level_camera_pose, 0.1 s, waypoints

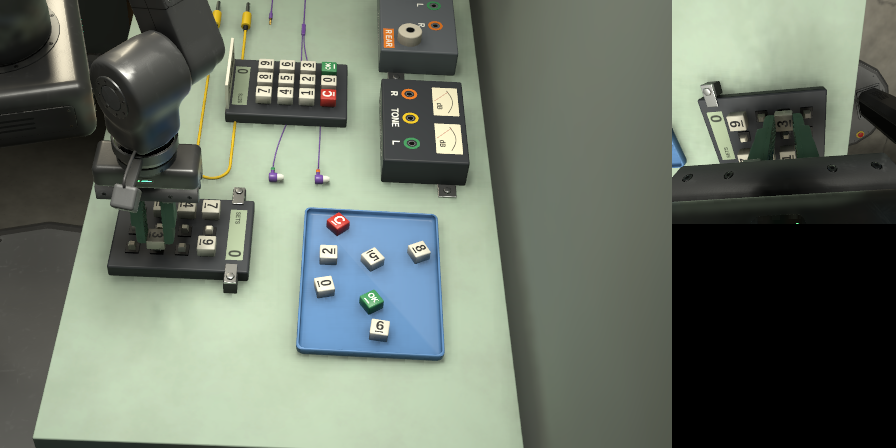R -162 902 797, 0 100 0, -100 0 1, 20. Camera 954, 4 74 67, 100 -5 0
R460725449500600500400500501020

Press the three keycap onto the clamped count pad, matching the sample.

R460726449500600500400500501000
